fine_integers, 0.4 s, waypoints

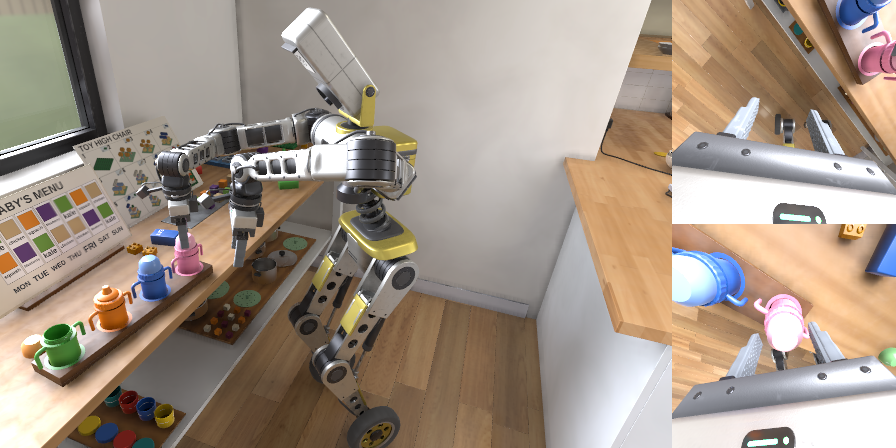R 514 -47 129, 0 -1 -100, -12 -99 1, 65. L 422 179 192, 18 -3 -98, -17 -99 0, 67. Base. Camera 594 1018 734, -39 -78 -48, -90 43 4
51407,-4747,12856,31297,-1889,-35,6526,42180,17879,19192,31019,-2688,2830,6741,0,0,0

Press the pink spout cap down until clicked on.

51370,-4667,15882,31330,-1870,-40,2526,42161,17881,19194,31018,-2688,2830,6741,-21,-3,2
